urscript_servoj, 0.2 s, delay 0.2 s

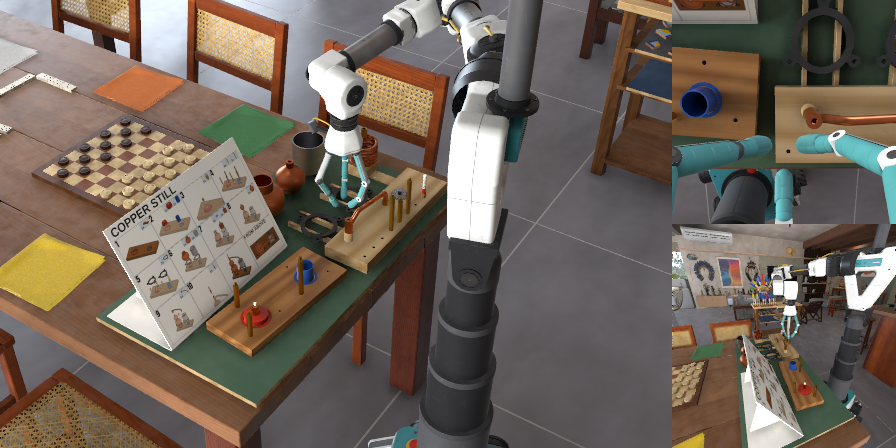R joints 77 71 -96 125 -105 78 14, 337 -254 192, 0 0 -100, -74 -67 0, 24, tips 0 -18 199, 16 9 200, -16 9 200. Torso joints 479. Base. Camera -121 1396 1496, 22 -75 -63, -96 -28 0
servoj([1.3368, 1.2355, -1.6713, 2.1830, -1.8280, 1.3602, 0.2403])
rq_move(220)
set_thumb([0.000, -0.018, 0.199])
set_index([0.016, 0.009, 0.200])
set_middle([-0.016, 0.009, 0.200])
set_torso([0.479])
set_base([0.000, 0.000, 0.0000])

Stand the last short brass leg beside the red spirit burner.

servoj([1.2861, 1.6018, -1.6830, 2.2770, -1.8344, 1.2707, -0.0322])
rq_move(219)
set_index([0.016, 0.010, 0.200])
set_middle([-0.016, 0.010, 0.200])
set_base([0.000, 0.000, -0.0001])
